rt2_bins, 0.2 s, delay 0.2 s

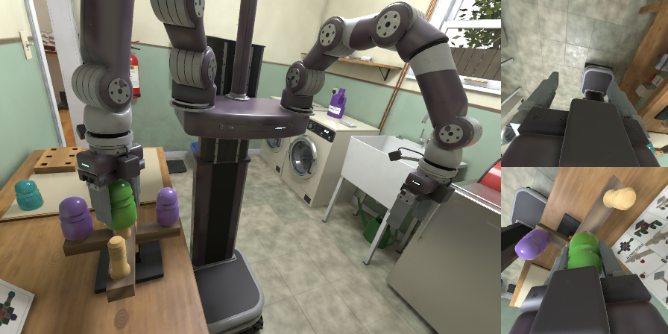R 326 -381 1040, 6 0 -100, 68 -73 4, 55. L 515 251 1039, 0 0 -100, 0 -100 0, 94. Base. Camera 745 -338 1351, -78 43 -45, 41 90 15

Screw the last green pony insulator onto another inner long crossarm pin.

0 129 128 127 131 132 42 134 128 128 128 128 128 128 0 128 128 128
